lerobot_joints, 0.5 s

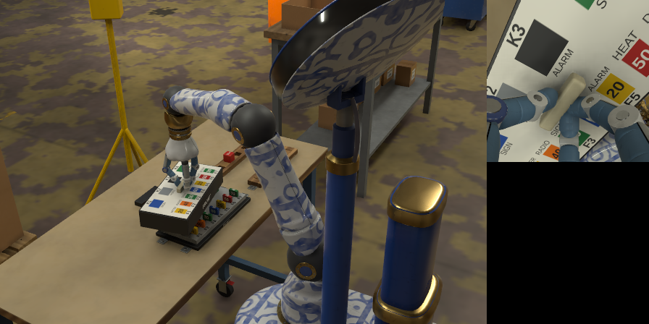R joints -12 19 -34 90 11 75 141, 496 -116 140, 0 0 -100, -96 -26 0, 6, tips 0 -18 145, 2 5 145, -7 5 143. Torso joints 422. Base. Camera -385 1003 1023, 45 -74 -50, -86 -51 -3
{"j1.pos": -11.7, "j2.pos": 18.9, "j3.pos": -34.2, "j4.pos": 89.6, "j5.pos": 11.1, "j6.pos": 74.8, "j7.pos": 140.6, "grip.pos": 4, "thumb_x.pos": 0.0, "thumb_y.pos": -17.7, "thumb_z.pos": 144.8, "index_x.pos": 2.4, "index_y.pos": 5.4, "index_z.pos": 144.5, "middle_x.pos": -6.7, "middle_y.pos": 5.4, "middle_z.pos": 143.1, "t1.pos": 421.8, "forward.pos": 0.0, "left.pos": 0.0, "turn_left.pos": 0.0}

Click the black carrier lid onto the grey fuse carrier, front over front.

{"j1.pos": -8.7, "j2.pos": 18.6, "j3.pos": -38.5, "j4.pos": 92.5, "j5.pos": 12.0, "j6.pos": 73.0, "j7.pos": 148.4, "grip.pos": 34, "thumb_x.pos": 0.0, "thumb_y.pos": 19.8, "thumb_z.pos": 115.6, "index_x.pos": -35.5, "index_y.pos": -20.5, "index_z.pos": 92.3, "middle_x.pos": 31.1, "middle_y.pos": -18.2, "middle_z.pos": 96.7, "t1.pos": 421.9, "forward.pos": -0.1, "left.pos": -0.2, "turn_left.pos": 0.0}
